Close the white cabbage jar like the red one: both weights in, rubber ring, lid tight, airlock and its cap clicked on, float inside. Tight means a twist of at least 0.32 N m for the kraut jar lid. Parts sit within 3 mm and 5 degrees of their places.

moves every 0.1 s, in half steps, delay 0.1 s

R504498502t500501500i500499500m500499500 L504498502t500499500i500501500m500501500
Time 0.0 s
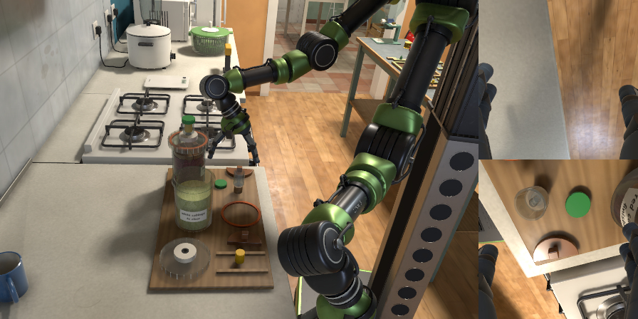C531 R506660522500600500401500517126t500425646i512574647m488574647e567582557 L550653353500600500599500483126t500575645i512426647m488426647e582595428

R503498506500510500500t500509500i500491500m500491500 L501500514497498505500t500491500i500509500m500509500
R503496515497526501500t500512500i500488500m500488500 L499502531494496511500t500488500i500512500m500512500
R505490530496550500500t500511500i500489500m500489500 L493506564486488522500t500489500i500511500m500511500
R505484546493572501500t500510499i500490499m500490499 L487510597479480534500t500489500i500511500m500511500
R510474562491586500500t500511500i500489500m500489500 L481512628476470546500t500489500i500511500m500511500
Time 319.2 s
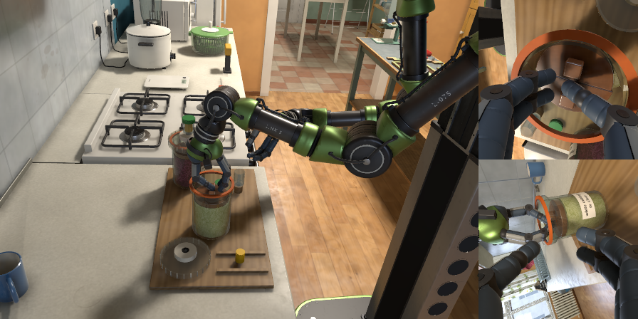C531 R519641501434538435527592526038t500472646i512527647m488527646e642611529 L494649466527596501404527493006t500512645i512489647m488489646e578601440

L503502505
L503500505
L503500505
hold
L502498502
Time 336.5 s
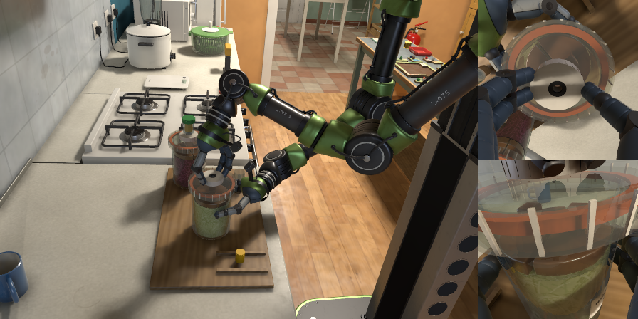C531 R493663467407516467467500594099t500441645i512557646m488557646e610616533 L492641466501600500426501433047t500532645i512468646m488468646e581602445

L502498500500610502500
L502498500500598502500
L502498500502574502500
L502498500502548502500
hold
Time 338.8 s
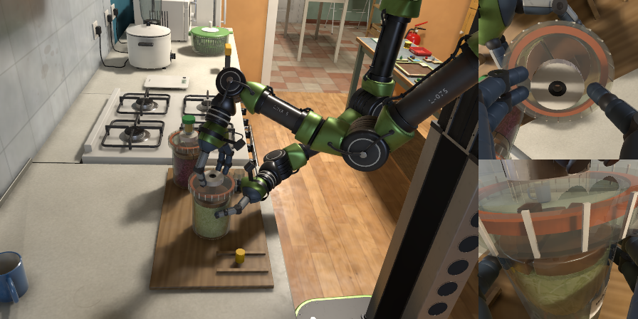C531 R493663467407516467467500594099t500441645i512557646m488557646e610616533 L492641466500600500450501413061t500539645i512461647m488461647e578600446

L502498498500452500500
hold
hold
L502498498500496500500
hold
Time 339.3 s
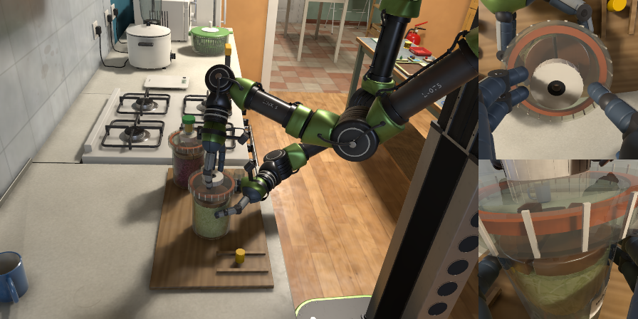C531 R493663467407516467467500594099t500441645i512557646m488557646e610616533 L492641466500600500482500402062t500540646i512461647m488461647e574596448

hold
hold
L502500500500502500500t500496500i500504500m500504500
L502502500500504500500t500495500i500505500m500505500
L502504500500506500500t500495500i500505500m500505500
L504502501t500495500i500505500m500505500
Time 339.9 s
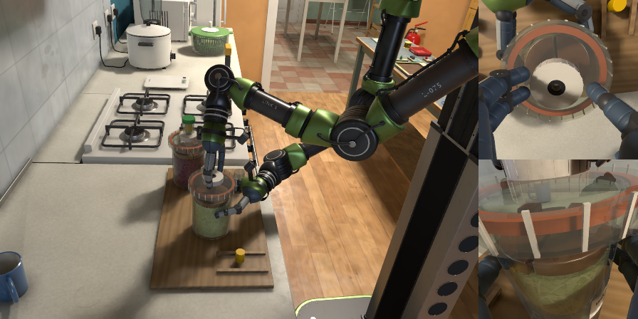C531 R493663467407516467467500594099t500441645i512557646m488557646e610616533 L492641466500600500482500402057t500538646i512464647m488464647e573596448

L504500501500506500500t500495500i500505500m500505500
L504498499502508500500t500498500i500505500m500505500
L502498498500518500500t500496499i500502500m500502500
L502500498500534500500t500489498i500506499m500506499
L502500498500560500500t500483495i500511497m500511497
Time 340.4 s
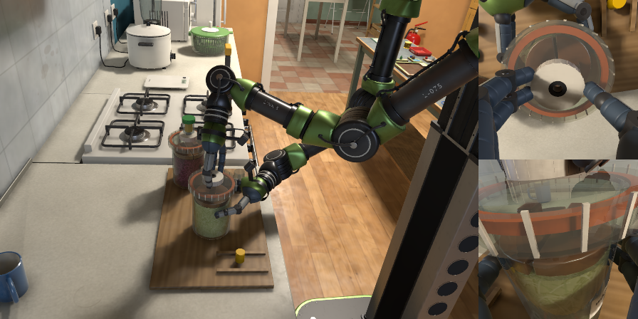C531 R493663467407516467467500594099t500441645i512557646m488557646e610616533 L492641466500600500477500403050t500535646i512468647m488467647e574597448

L502500500500582500500t500482495i500513497m500513497
L502498500502602500500t500482495i500514497m500514497
L502498500500612502500
L502498500502618502500i500513497
L502498500500618502500
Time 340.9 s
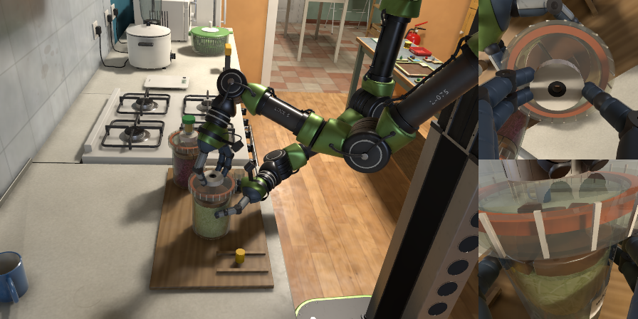C531 R493663467407516467467500594099t500441645i512557646m488558646e610616533 L492641466501600500431501428048t500533645i512468646m488468646e581602445

L502498500502612502500
L502498500502598502500
L502498500502574502500
L502498500502548502500
L504498501500526502500
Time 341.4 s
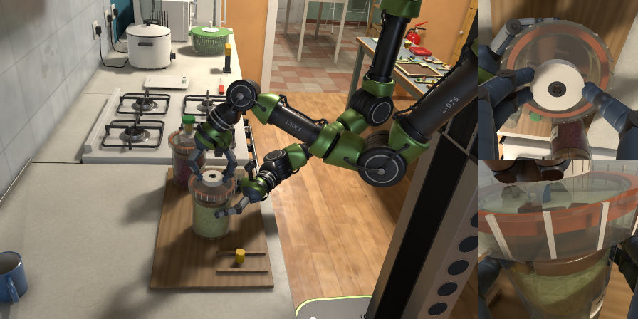C531 R493663467407516467467500594099t500441645i512557646m488558646e611616533 L492641466501600500400501491048t500533645i512468646m488468646e588607439

hold
L504498501500504500500
hold
hold
hold
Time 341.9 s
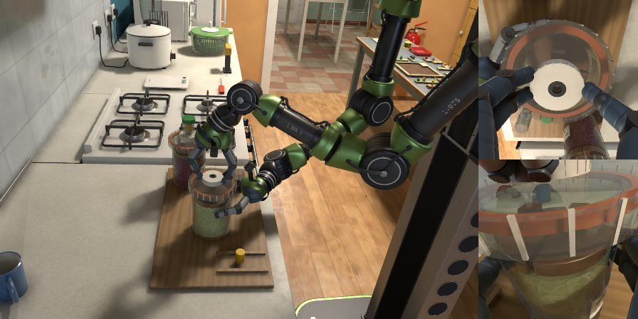C531 R493663467407516467467500594099t500441645i512557646m488558646e611616533 L492641466500600500400500502048t500533645i512468646m488468646e588607438

L502496500500498500500t500491498i500507499m500507499
L502496500500494500500t500501500i500501500m500501500
L502494500500482500500t500501500i500498500m500498500
L502494500500466500500t500502500i500497500m500497500
L502494498500440500500t500503500i500496500m500496500
L502496498500416500500t500505500i500494500m500495500
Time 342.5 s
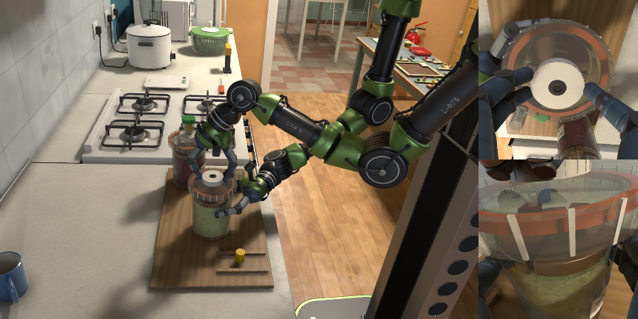C531 R493663467407516467467500594099t500441645i512557646m488558646e610616533 L492641467501600500400501491053t500535645i512466647m488465647e588607439

L504498499500396502500
L502498500500386502500i500497500
L502498498498380502500
L502498498498380502500
L502498498498386500500
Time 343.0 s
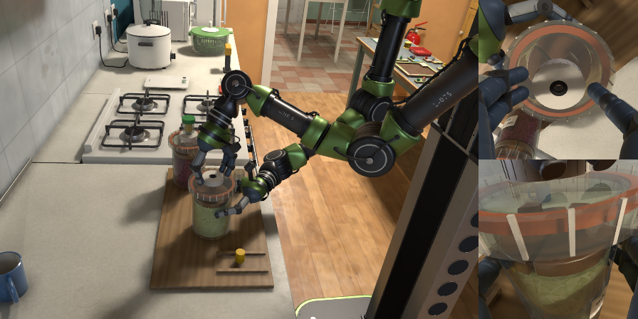C531 R493663467407516467467500594099t500441645i512557646m488558646e610616533 L492641466501600501430501428062t500540645i512461647m488461647e583603444

L502498498498398500500
L502496498500424500500
L502496498500452500500
L502498498500476500500
L502498498
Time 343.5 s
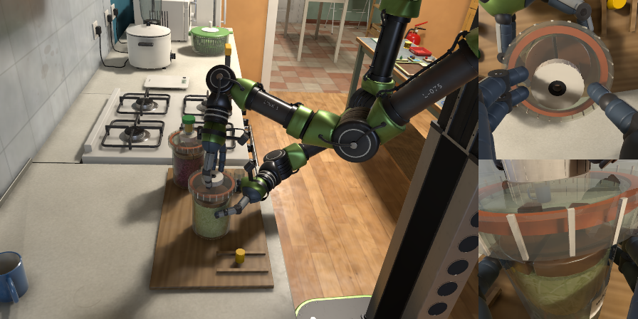C531 R493663467407516467467500594099t500441645i512557646m488558646e610616533 L492641466500600500480500402062t500540645i512461647m488461647e574597448

hold
hold
hold
L502502500500502502500t500496500i500504500m500504500
L502504500t500495500i500505500m500505500
L502504498500504502500t500495500i500505500m500505500
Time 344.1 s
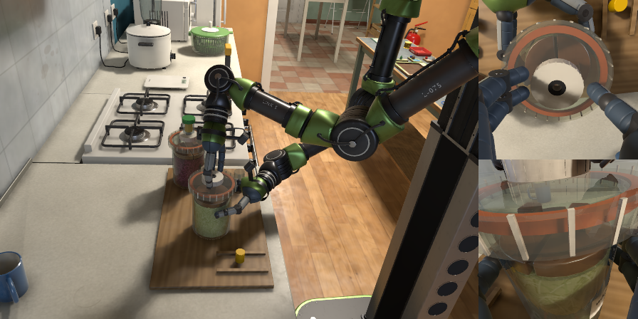C531 R493663467407516467467500594099t500441645i512557646m488558646e610616533 L492641466500600500483500402059t500538645i512463647m488463647e573596448

L502500498500506500500t500495500i500505500m500505500
L502498498500506500500t500495500i500505500m500505500
L502498498500508500500t500499500i500501500m500505500
L502498498500518500500t500495499i500504499m500504499
L502498498500534500500t500488497i500509498m500508498
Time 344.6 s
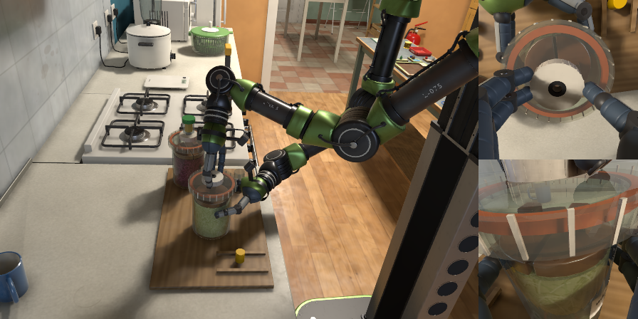C531 R493663467407516467467500594099t500441645i512557646m488558646e610616533 L492641466500600500479500402050t500534645i512466647m488467647e574597448

L502500498500560500500t500483496i500514497m500512497
L502500500500582500500m500512497
L502498500500602500500t500484496i500514497m500513497
L502498500500612502500
L502498500500618502500
